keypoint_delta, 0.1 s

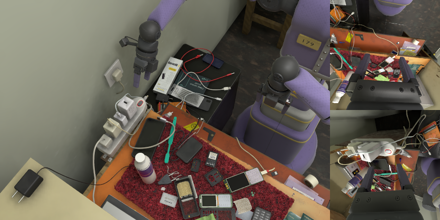R -163 945 610, -26 88 -39, 48 47 74, 52. L 230 887 469, 0 100 0, 83 0 -55, 68. Camera 1082, -8 88 46, 100 9 0

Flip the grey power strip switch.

R505483507493494489508508512 L500500499
